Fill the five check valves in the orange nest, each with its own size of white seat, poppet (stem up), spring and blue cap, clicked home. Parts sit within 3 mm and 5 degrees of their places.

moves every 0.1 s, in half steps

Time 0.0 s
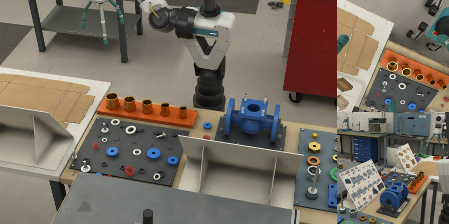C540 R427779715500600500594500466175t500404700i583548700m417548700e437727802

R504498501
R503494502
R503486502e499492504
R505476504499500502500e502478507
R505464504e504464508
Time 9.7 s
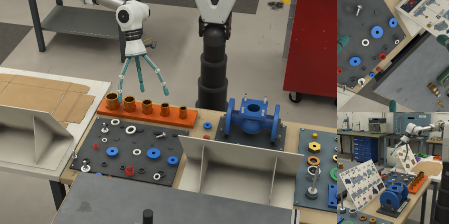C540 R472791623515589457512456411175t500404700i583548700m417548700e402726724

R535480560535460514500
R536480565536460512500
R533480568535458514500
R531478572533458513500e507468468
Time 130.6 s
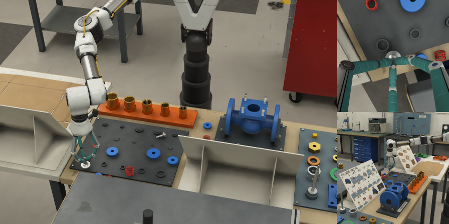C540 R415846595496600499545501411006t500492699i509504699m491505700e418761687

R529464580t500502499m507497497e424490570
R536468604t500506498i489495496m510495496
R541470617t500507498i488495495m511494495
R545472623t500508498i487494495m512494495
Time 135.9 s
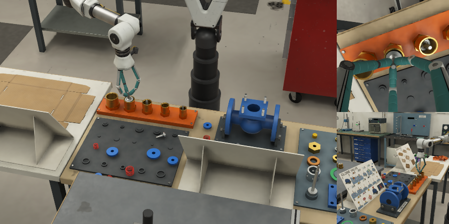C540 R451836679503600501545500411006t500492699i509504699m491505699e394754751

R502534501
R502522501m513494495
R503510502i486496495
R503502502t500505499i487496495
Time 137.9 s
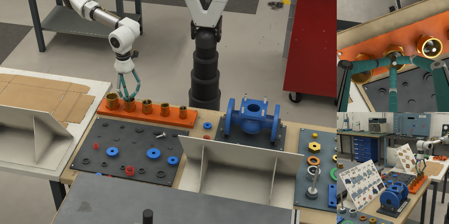C540 R451839680503600501545500411012t500489699i511506699m489507700e395755751

R504468501t500499500
R504472501t500498500i500501501m499500500
hold
hold
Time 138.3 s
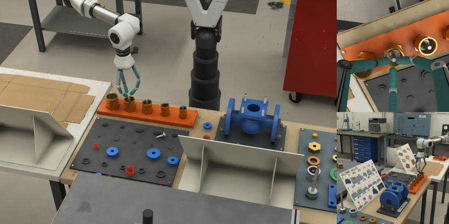C540 R451834679503600501545500411014t500487699i511507700m488507700e394754751

R502496501
Ri501500500
hold
Rt500502500i500500501
Rt500515502i495498503m505497503
Rt500547498i491499509m507495509
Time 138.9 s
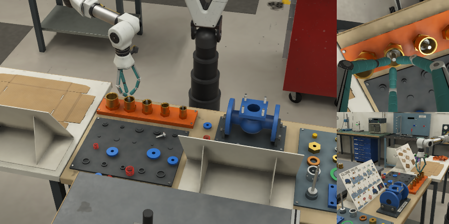C540 R451834679503600501545500411003t500498701i510506703m490506703e394754752

Rt500573483i488499509m509494510
Rt500572471i489499507m508494507
Rt500540478i491498502m507495503
Ri495499500
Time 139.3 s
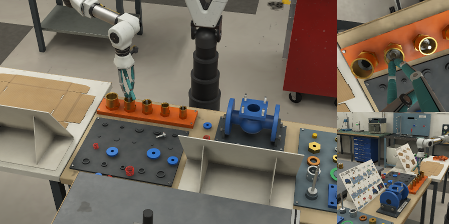C540 R451834679503600501545500411046t500575677i501508713m495500713e394754752

Ri496498499m501501499
Rt500491507i493494494m502502494
Rt500462521i503496475m497505475
Rt500436525i507497450m496506450
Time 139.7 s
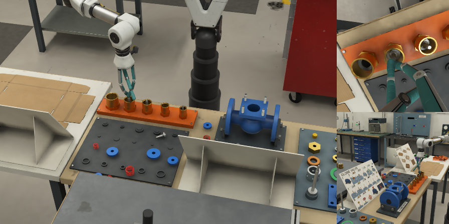C540 R451834679503600501545500411037t500562686i497507704m500495702e394754752

Rt500441514i514501443m486513446
Rt500465503i512502467m486512467
Rt500471508i503504485m494509484
Rt500492501i504502494m498503495
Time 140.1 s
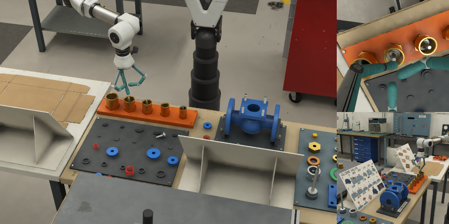C540 R451834679503600501545500411007t500503699i511507652m487506648e394754752

hold
R502498497499496502500
R498500483496484505500
R495504464497472508500
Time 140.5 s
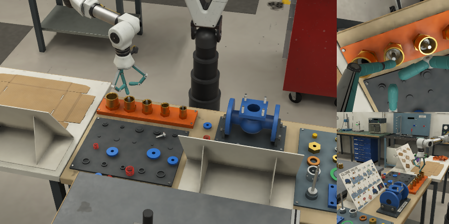C540 R450834678501600500550500413008t500500699i514508646m487508646e395755749

R488508440494464511500
R484510422496462512500
R481510413496460512500e516512439
R481510410497460513500e519510436
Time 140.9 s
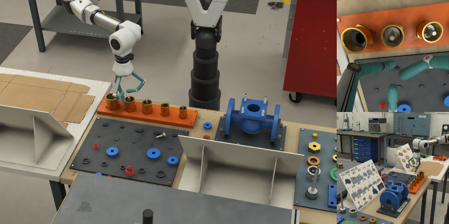C540 R447836666496600498566501425008t500500699i514508646m487508646e397757741

R479512409496462515500e520508437
R479512409496462515500
R479512409496462515500
R479512409497462513500
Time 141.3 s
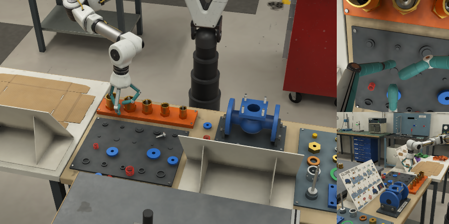C540 R442839647488599494583507445008t500500699i514508646m487508646e403760727

R479512409499462514500
R479512409499462514500
R479512409499462517500
R479510409499462517500
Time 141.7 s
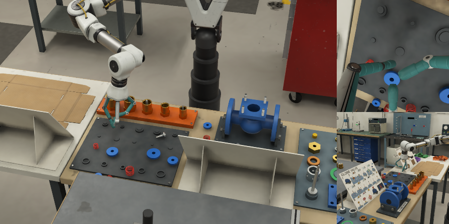C540 R439842632482598491592514464008t500500699i514508646m487508646e408761718

R479510409499462517500
R479512409502462517500e542498439
R479512409502462517500e545496438
R479510409504462518500
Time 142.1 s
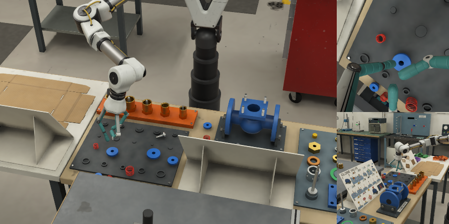C540 R434844615475596488596524486008t500500699i514508646m487508646e415761707

R479512409504462518500
R479512409504464518500
R479512409504464518500
R480512411507464518500
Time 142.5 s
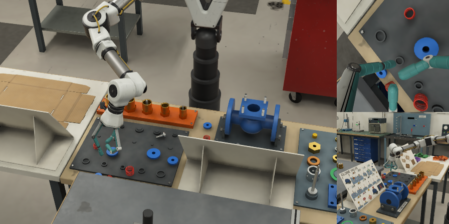C540 R430847598468593485594533509008t500500699i514508646m487508646e426761696

R482510418507464518500
R485508431507464518500
R489504449507464520500
R494500465507468518500
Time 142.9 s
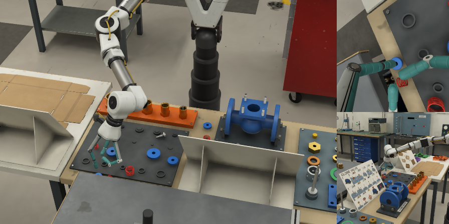C540 R426849585462591482585542531008t500500699i514508646m487508646e438762687

R498498483503478512500
R499498494501490506500
R502498501
hold
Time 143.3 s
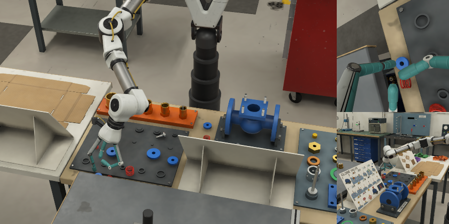C540 R426849582459589479580546539008t500500699i514508646m487508646e440762686

hold
hold
hold
R504496505
hold
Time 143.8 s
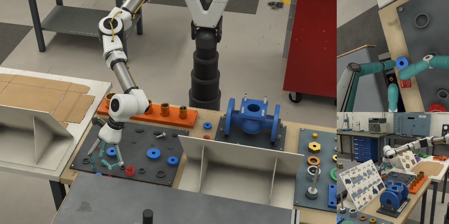C540 R426849582459589479580546539008t500500699i514508646m487508646e440762686

hold
hold
R504514501
R506528502
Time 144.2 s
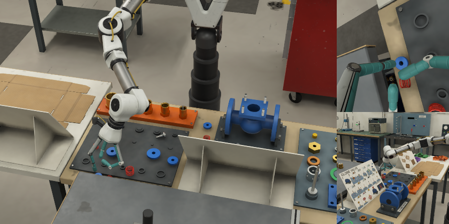C540 R426849582459589479580546539008t500500699i514508646m487508646e440762686

R508538503
R508532503e518514493
R505524504
R503514502
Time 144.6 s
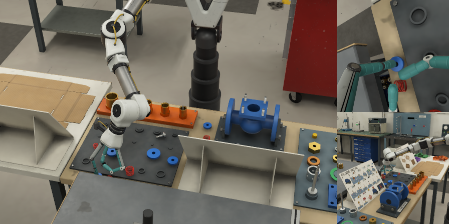C540 R427856582459589479580546539008t500500699i514508646m487508646e443765685

hold
R503504502
hold
hold
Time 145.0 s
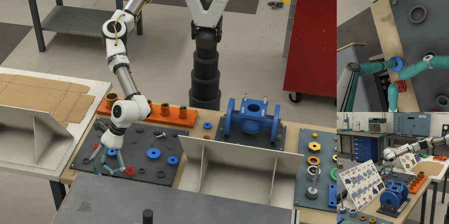C540 R427856582459589479580546539008t500500699i514508646m487508646e443765685

R496504502
R489502504
R482502507
R474502511
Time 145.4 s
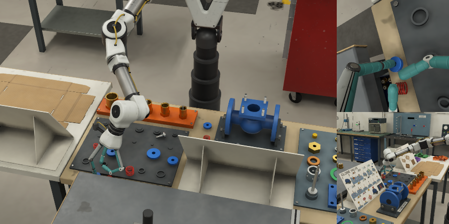C540 R425856583459589479580546539009t500498700i514508646m487508646e442766686

R467502513t500502500
R460498512t500502500
R457498513t500501500
R456496512
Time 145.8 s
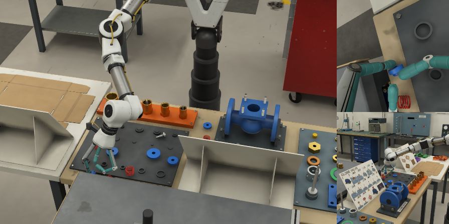C540 R418857584459589479580546539008t500501700i514508646m487508646e439766687

R457494513
R456494514t500499500
R457494513
R457496513
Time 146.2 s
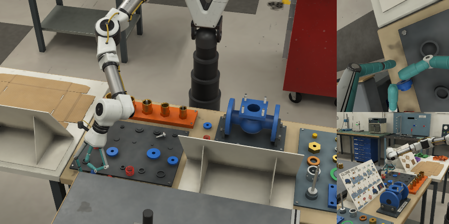C540 R410857586459589479580546539008t500500700i514508646m487508646e436765690

R467496510
R477496507
R488496506
hold
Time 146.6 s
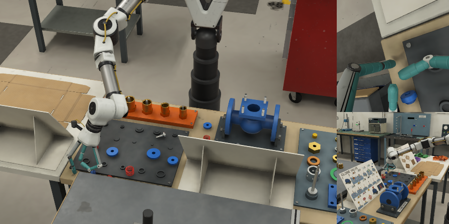C540 R405857587459589479580546539008t500500700i514508646m487508646e434765691

hold
hold
R503492502
R503488502
R503480502
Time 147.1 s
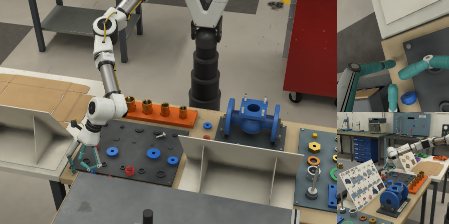C540 R405856587459589479580546539008t500500700i514508646m487508646e434765691

R504474501
R504468501
R504464501
R503460502e491478498
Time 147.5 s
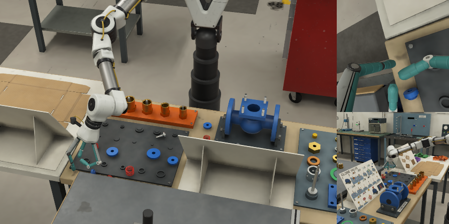C540 R405852587459589479580546539008t500500700i514508646m487508646e432763691

R505460504
R502470504
hold
hold
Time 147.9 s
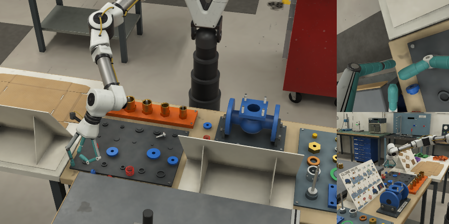C540 R405847587459589479580546539008t500500700i514508646m487508646e430760692

hold
R503484502
R503470502
R503450502
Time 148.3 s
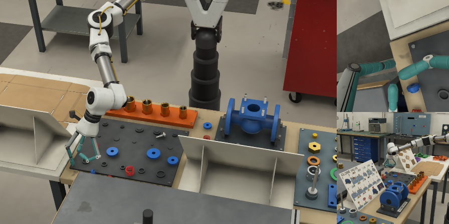C540 R405844587459589479580546539008t500500700i514508646m487508646e430759692

R503438502
R503440502
R502452504
R503472502
